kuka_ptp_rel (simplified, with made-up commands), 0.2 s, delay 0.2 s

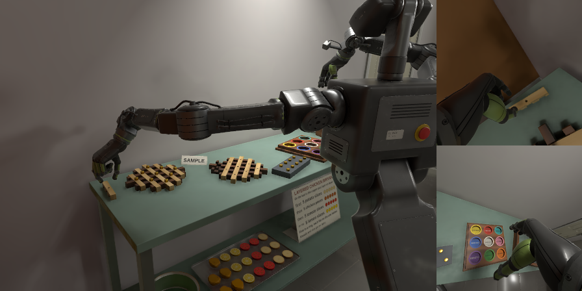R joints 117 37 -84 109 -98 93 -108, 463 -103 328, 1 0 -100, 100 0 1, 96, tips 15 -12 123, 21 106 124, 4 106 125, -13 107 122, -28 104 102. L joints 27 86 -33 56 53 -78 86, 287 809 68, 0 0 -100, 36 -93 0, 16, tips 15 -25 124, 16 -69 125, 6 -43 74, -10 -40 66, -22 -39 59. Torso joints 417. Base. Camera -663 638 484, 92 -21 -32, -22 -98 0

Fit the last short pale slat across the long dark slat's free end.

L: PTP_REL {A1 -0.59, A2 -1.13, A3 -0.30, A4 -0.55, A5 -0.49, A6 1.00, A7 0.82}
L: GRIP(16.0)
